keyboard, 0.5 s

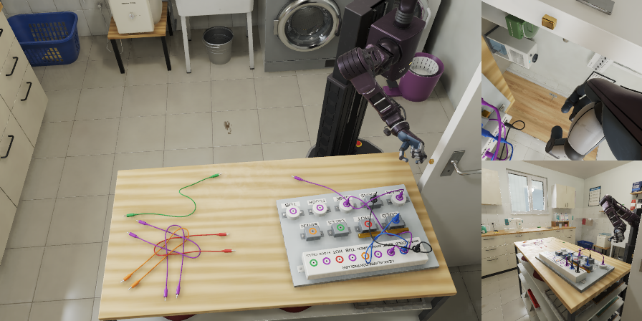R 564 1234 925, -23 35 -91, 96 -6 -27, 13, tips 15 22 90, 15 57 92, 5 36 62, -8 34 55, -18 33 50. Base. Camera 1427, -2 79 61, 100 3 0

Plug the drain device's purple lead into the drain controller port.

> a3 r2 w5 B -45 18 0.0
